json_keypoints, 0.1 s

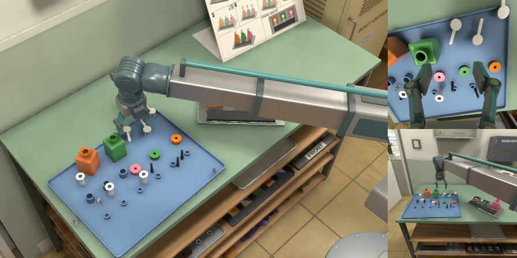R 754 509 127, 15 -3 -99, -14 -99 1, 67. Base. Camera -8 992 1184, 46 -44 -77, -68 -73 1
{"arm": {"points": [735.6, 512.0, 245.4, 759.8, 551.4, 126.5, 747.9, 465.8, 127.1]}, "base": [0.0, 0.0, 0.000]}

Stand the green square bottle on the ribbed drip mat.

{"arm": {"points": [771.4, 557.5, 242.8, 776.0, 600.5, 122.8, 770.9, 514.2, 122.8]}}
